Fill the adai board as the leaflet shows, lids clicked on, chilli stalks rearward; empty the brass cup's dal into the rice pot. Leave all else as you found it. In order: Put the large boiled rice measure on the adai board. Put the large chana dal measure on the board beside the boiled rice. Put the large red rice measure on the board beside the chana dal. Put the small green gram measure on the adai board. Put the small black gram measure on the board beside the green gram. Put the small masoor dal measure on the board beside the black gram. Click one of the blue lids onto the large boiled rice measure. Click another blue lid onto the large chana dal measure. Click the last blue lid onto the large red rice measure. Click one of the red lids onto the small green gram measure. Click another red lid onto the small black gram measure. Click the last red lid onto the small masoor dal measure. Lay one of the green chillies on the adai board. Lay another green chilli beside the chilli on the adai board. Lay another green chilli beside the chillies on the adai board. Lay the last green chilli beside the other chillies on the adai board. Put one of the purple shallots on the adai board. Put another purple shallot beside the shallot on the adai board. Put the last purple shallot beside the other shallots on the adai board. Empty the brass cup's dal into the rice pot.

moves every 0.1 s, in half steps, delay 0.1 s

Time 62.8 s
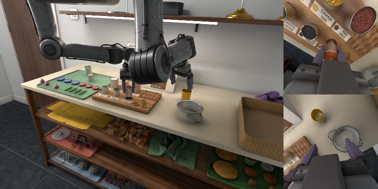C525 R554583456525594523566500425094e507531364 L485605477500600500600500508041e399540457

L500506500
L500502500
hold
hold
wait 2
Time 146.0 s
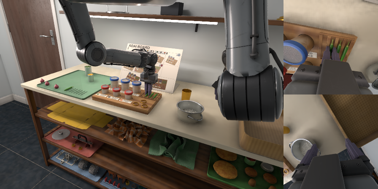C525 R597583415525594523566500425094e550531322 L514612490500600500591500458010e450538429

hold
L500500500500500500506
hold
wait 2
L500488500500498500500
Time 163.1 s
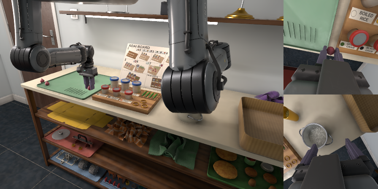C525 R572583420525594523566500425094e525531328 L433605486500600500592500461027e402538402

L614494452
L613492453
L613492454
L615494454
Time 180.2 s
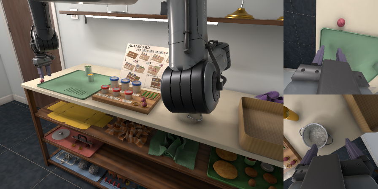C525 R572583420525594523566500425094e525531328 L341605528501600500544500590042e392530457

L502514499500500500500
hold
hold
hold
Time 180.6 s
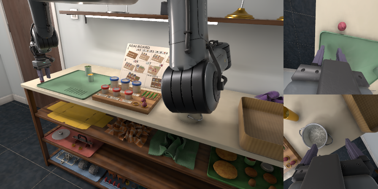C525 R572583420525594523566500425094e525531328 L340608529501600500543500590042e391529459

hold
B503509500
B508524500
B512537500
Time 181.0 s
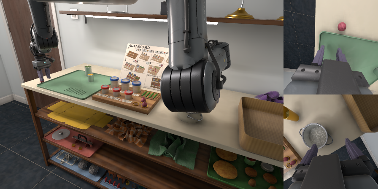C525 R570583422526594523566500425094e521531331 L338609531501600500543500590042e388529462

B513540500
B511534500
B507520500
hold
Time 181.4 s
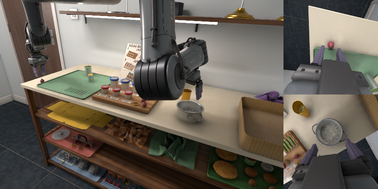C525 R558583434525594523566501425094e512531340 L326607543500600500543500590042e378529472

hold
hold
hold
hold
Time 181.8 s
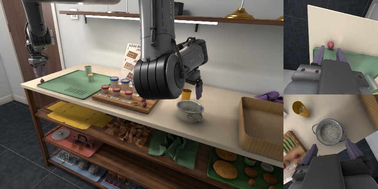C525 R558583434525594523566500425094e511531341 L326608542500600500543500590042e377529473

hold
hold
L500516500
L498532501500498500500
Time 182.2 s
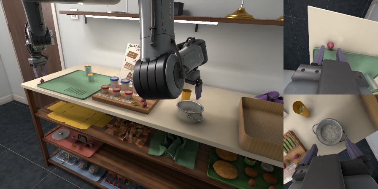C525 R558583434525594523566500425094e511531341 L326609542500600500543500590042e377528473

L500540500
L500540500500500500482
L500530500
L498516501
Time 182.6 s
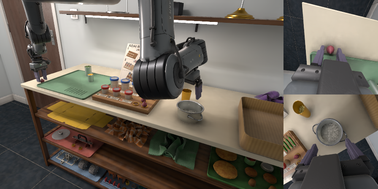C525 R558583434525594523566500425094e511531341 L326617542500600500543500590036e375526477

L500506500
L502504499
hold
L502504499500500500497
L502504499500500500497
L502504499500500500497
L502504499500500500497
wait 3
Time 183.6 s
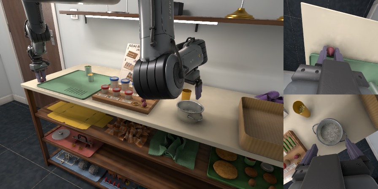C525 R558583434525594523566500425094e511531341 L326618543500600500542500591027e375526477

L506484495
L517464490500502500500
L547460477500512500500
L579464462500522500500
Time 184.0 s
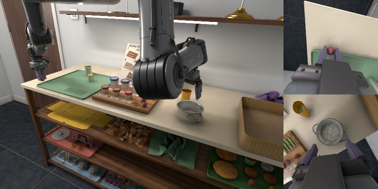C525 R558583434525594523566500425094e511531341 L330611540500600501546500589027e380531470

L602476449500528500500
L609486445499532498500
L609488445499532498500
L608488448499532498500
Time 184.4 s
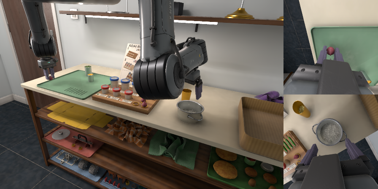C525 R558583434525594523566500425094e511531341 L353607529500600501565499576027e392539449

L611488445497532499500
L611488445500532500500
L609488445500534500500
L610490447499534498500
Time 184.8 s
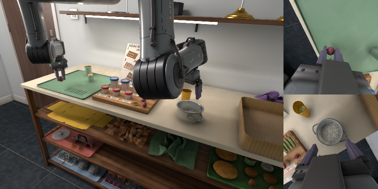C525 R558583434525594523566500425094e511531341 L377604517499600501581500558027e397540430

L608488448499532498500
L610488447499532498500
L609488445499532498500
L607488446500532500500
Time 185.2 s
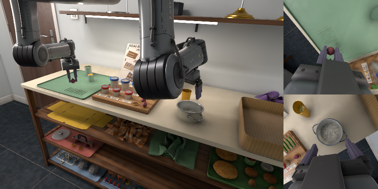C525 R558583434525594523566500425094e511531341 L401602506500600500593500537027e393538417

L608488448500532500500
L608488448499532498500
L610488447499532498500
L609488445499532498500
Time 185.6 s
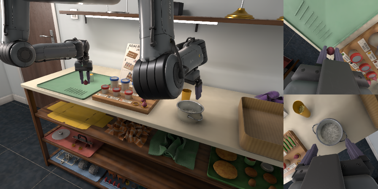C525 R558583434525594523566500425094e511531341 L425599494500600501599500513027e383537415

L607488446499532498500
L608488448499532498500
L609488450500532500500
L609488450500532500500
